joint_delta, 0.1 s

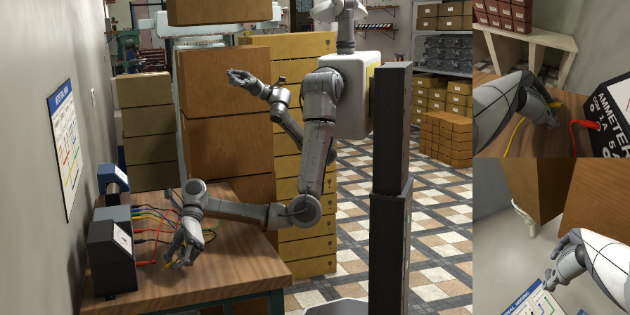R joints 19 12 -41 134 -38 -35 123, 499 20 460, 39 90 22, 78 -44 45, 12, tips 16 31 122, 18 71 124, 7 47 80, -11 43 71. L joints -4 25 20 95 -28 -97 145, 348 735 31, 36 60 -72, 89 -45 7, 0, tips 18 -39 122, 19 -63 123, 7 -47 72, -11 -44 64. Torso joints 796. Base. Camera -372 1701 656, 44 -86 -27, -89 -44 -6

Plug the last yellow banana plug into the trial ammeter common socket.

R500500501498501501501501t500500500i500500500m500500500r500500501 L478506508521512536493500t501490496i502510495m500500497r500499497 B500500500
